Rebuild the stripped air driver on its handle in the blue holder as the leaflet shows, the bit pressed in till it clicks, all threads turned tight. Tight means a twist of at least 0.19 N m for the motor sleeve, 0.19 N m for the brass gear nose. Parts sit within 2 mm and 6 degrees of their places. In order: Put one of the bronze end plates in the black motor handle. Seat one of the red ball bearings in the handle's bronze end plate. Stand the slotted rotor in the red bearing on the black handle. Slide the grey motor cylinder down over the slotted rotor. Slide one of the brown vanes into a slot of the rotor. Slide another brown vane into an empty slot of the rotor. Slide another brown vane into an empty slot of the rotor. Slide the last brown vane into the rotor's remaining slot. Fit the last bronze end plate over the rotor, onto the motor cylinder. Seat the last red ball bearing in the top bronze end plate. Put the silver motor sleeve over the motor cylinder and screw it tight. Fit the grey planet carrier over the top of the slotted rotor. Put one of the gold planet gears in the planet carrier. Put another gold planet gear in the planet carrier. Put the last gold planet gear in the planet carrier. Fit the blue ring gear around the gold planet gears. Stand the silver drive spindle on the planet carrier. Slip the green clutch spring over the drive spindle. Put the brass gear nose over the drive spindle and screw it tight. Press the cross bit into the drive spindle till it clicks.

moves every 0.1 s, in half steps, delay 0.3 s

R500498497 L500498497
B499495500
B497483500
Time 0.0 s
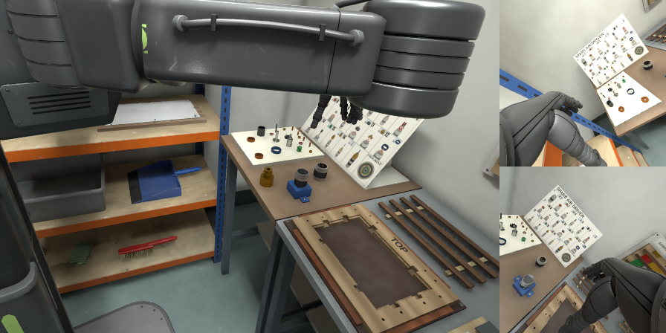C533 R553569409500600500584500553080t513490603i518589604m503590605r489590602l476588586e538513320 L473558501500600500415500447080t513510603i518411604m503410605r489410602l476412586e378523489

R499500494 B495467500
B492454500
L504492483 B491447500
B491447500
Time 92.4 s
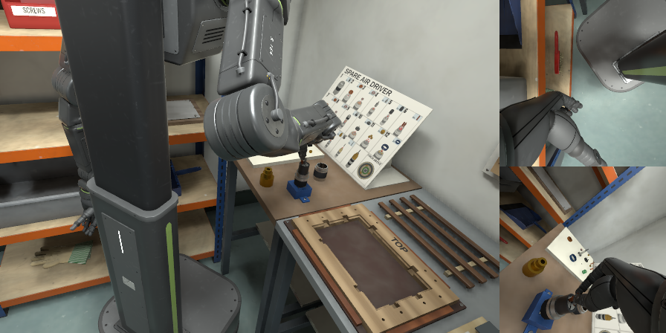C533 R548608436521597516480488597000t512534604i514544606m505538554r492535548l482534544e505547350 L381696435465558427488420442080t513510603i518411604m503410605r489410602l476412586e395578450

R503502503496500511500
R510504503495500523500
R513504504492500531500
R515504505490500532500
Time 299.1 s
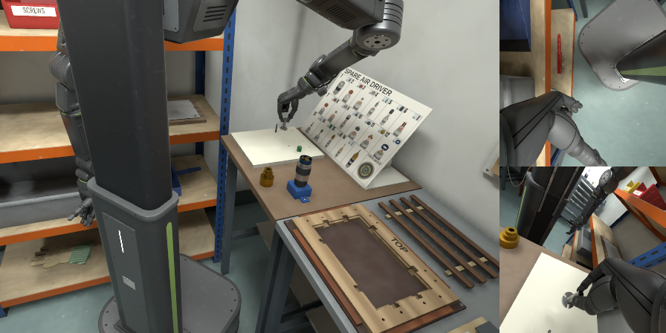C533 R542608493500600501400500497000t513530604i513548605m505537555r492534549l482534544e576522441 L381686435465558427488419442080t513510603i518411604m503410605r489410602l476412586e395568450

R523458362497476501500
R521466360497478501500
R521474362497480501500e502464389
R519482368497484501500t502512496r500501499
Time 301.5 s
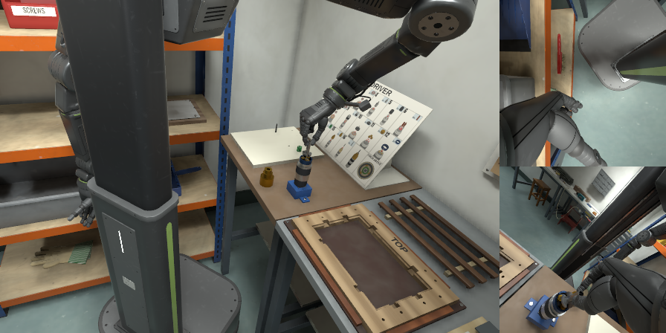C533 R551598437498600500406498466000t513530604i513548605m505538553r492536547l482535543e582506395 L381686435465558427488419442080t513510603i518411604m503410605r489410602l476412586e395568450

R498504499
R499506497501500498500
R499508497
R499506497
R498506499
R498504499
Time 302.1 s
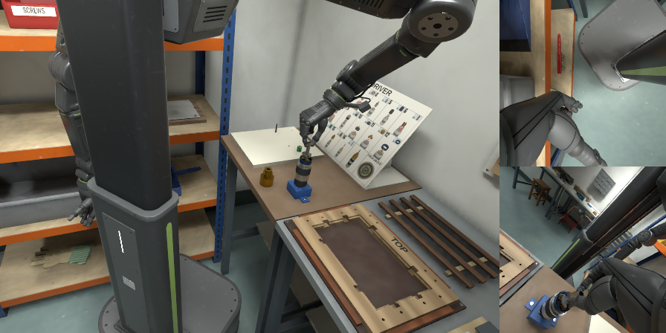C533 R551599437499600500406499466000t513530604i513548605m505538553r492536547l482535543e582506395 L381686435465558427488419442080t513510603i518411604m503410605r489410602l476412586e395568450

R498504499
R498504499
R498506499
hold
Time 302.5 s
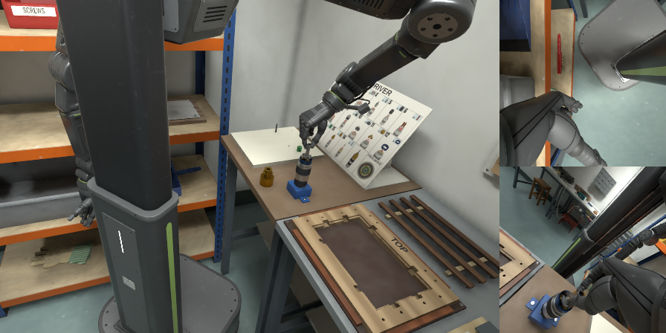C533 R551600437499600500406499466000t513530604i513548605m505538553r492536547l482535543e582507395 L381686435465558427488419442080t513510603i518411604m503410605r489410602l476412586e395568450

hold
hold
hold
Rt501506498i501495498
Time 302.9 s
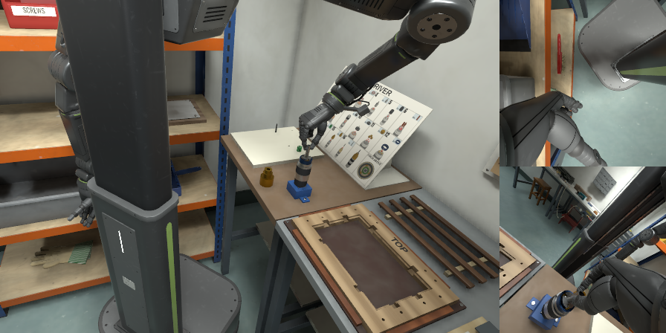C533 R551601437499600500406499466000t513530604i513548605m505538553r492536547l482535543e583507396 L381686435465558427488419442080t513510603i518411604m503410605r489410602l476412586e395568450

Rt499500500i500499500
Rt500499500i500501500
Rt500498500i500501500
Rt501498500i500502500
Rt500497500i499503500
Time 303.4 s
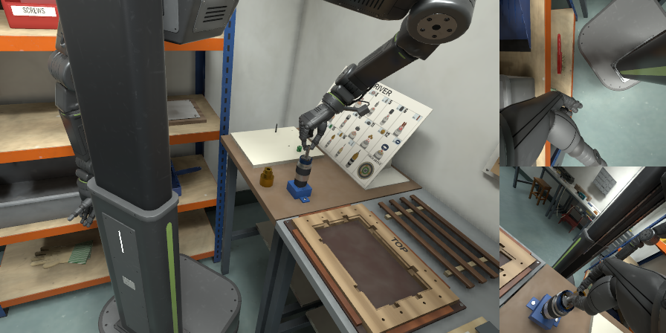C533 R551601437499600500406499466002t513529605i513549605m505538553r492536547l482535543e583507396 L381686435465558427488419442080t513510603i518411604m503410605r489410602l476412586e395568450

Rt500495500i499506500m500499503r500499503l500500501
Rl500498505
Ri500504500m500499506r500498504l500499503
Rm500500504r500499504
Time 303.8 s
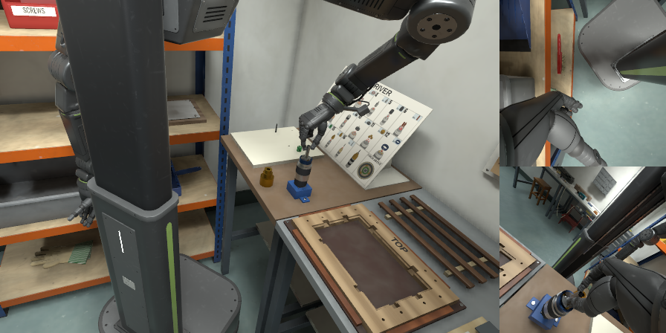C533 R551601437499600500406499466005t513527605i513551605m505538553r492536547l482535543e583507396 L381686435465558427488419442080t513510603i518411604m503410605r489410602l476412586e395568450

Rm500500503l500500501
Rm500501503r500500503
Rm500500502
Rm500500502r500500502l501500501
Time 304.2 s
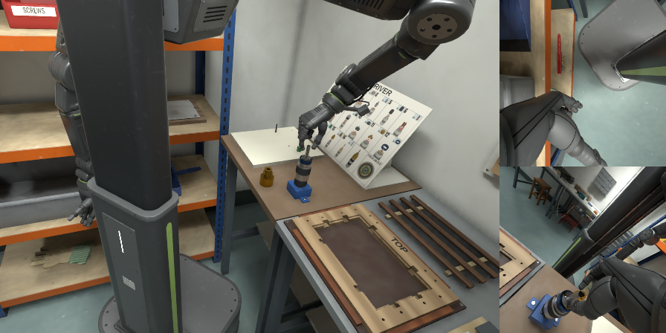C533 R551601437499600500406499466011t513523604i513557605m505537559r492534552l481534546e583507396 L381686435465558427488419442080t513510603i518411604m503410605r489410602l476412586e395568450

R497498501l501499503
R497492501m500500501l500500501
R497486501l500500501
R500478500l500500501
R498474499
R498470499
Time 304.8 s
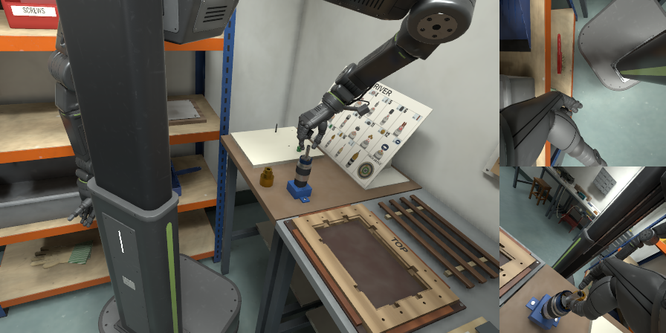C533 R551601437499600500406499466011t513522604i513557605m506537562r492534555l482533549e583507396 L381686435465558427488419442080t513510603i518411604m503410605r489410602l476412586e395568450

R498476499
R498484499
hold
hold
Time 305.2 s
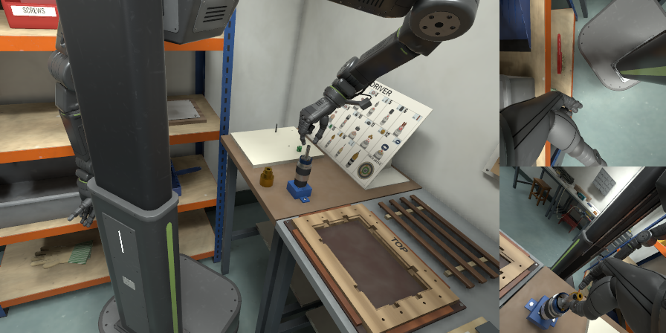C533 R551597437499600500406499466011t513522604i513557605m506537562r492534555l482533550e582505393 L381686435465558427488419442080t513510603i518411604m503410605r489410602l476412586e395568450

hold
R500488515t500497500i500503500
R502480532500504500500t500496500i500504500
R505482556500506500500
R507494576500510500500
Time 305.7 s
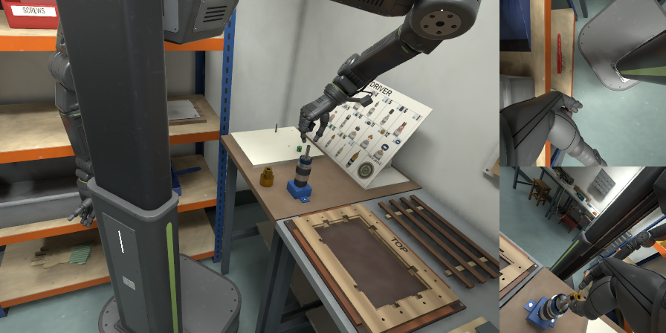C533 R551595437499600500406499466011t513522604i513557605m506537562r492534555l482533550e582505392 L381686435465558427488419442080t513510603i518411604m503410605r489410602l476412586e395568450

R511508598500512500500e514516580
R513522611500516500500e513518598
R513534617501520498500
R513544617501522498500
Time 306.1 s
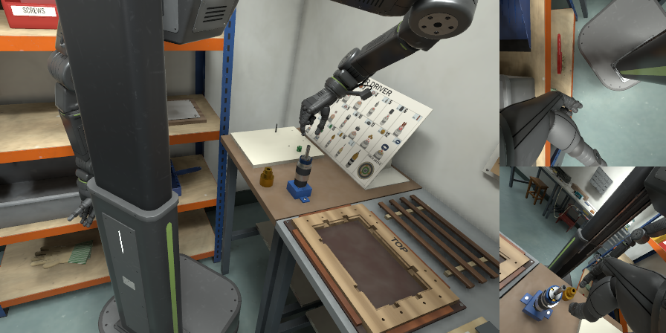C533 R552593444499600500405499469017t513519605i513560605m506537562r492534555l482533550e583505397 L381686435465558427488419442080t513510603i518411604m503410605r489410602l476412586e395568450

R511552617503526499500
R511560612503528499500
R510568606503530499500
R510576600501532496500
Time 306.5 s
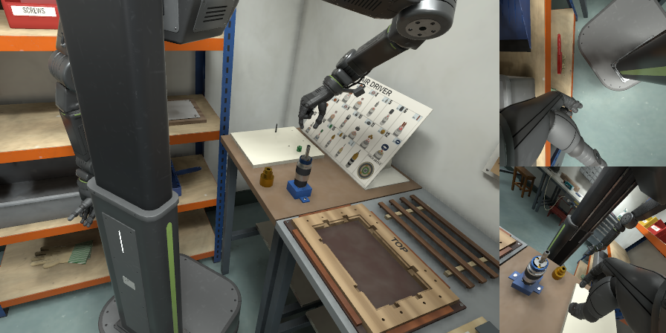C533 R555598463499600499402499479017t513519605i513561605m506537562r492534555l482533550e584510414 L381686435465558427488419442080t513510603i518411604m503410605r489410602l476412586e395568450

R510582587501532496500e461560576
R508586574501532496500e456564566
R506584552503530497500e457560549
R504576535503528499500e460556533
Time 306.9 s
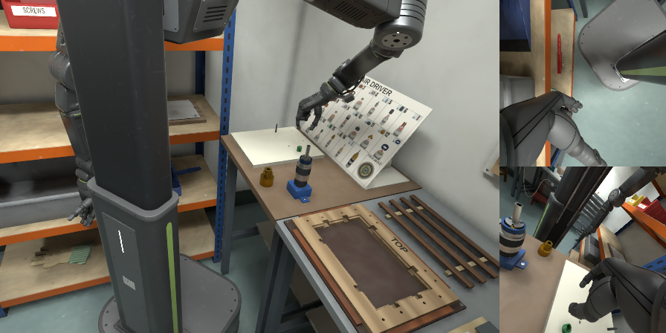C533 R557609482499600499400499496017t513519605i513561605m506537562r492534555l482533550e581519430 L381686435465558427488419442080t513510603i518411604m503410605r489410602l476412586e395568450

R501564517503524499500
R499550508501518498500
R499530502
hold
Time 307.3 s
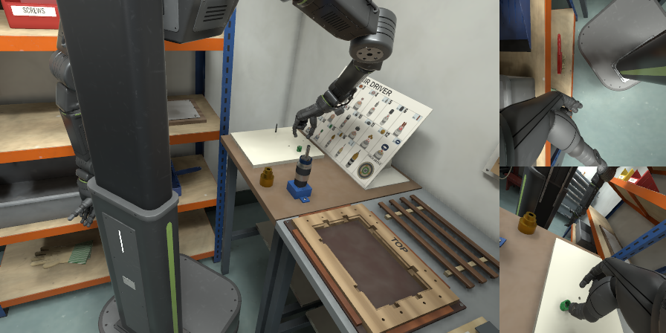C533 R558622492499600499401499511017t513519605i513561605m506537562r492534555l482533550e573530440 L381686435465558427488419442080t513510603i518411604m503410605r489410602l476412586e395568450

hold
hold
hold
hold
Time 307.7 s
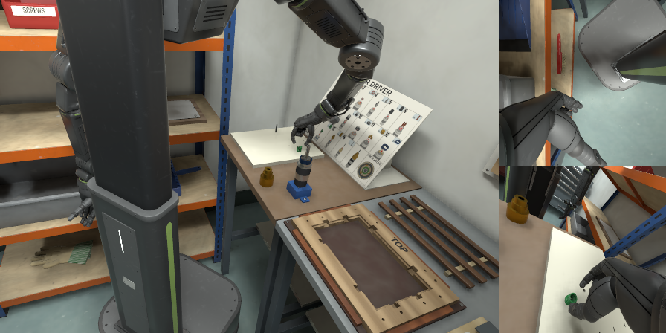C533 R558630494499600499402500521017t513519605i513561605m506537562r492534555l482533550e570534442 L381686435465558427488419442080t513510603i518411604m503410605r489410602l476412586e395568450

hold
R499498497
hold
hold
R499500497
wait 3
R501504498
R503512499
R503518499
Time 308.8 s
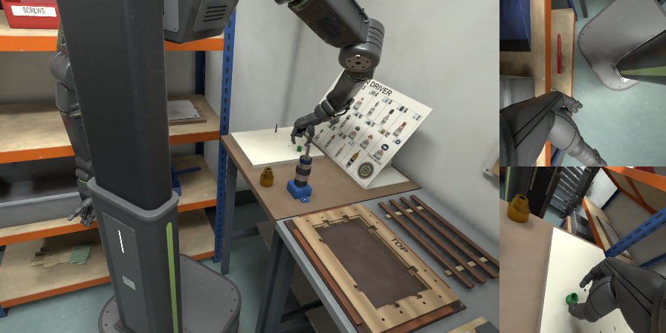C533 R558630494500600500402500521017t513519605i513561605m506537562r492534555l482533550e570534441 L381686435465558427488419442080t513510603i518411604m503410605r489410602l476412586e395568450

R500518500503502499500
R498516499
R499512497
R499506497500500500500
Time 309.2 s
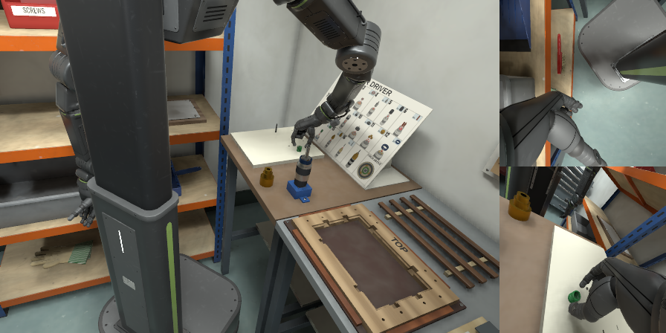C533 R559632494500600500402500521017t513519605i513561605m506537562r492534555l482533550e569536442 L381686435465558427488419442080t513510603i518411604m503410605r489410602l476412586e395568450

hold
R498500499
hold
hold
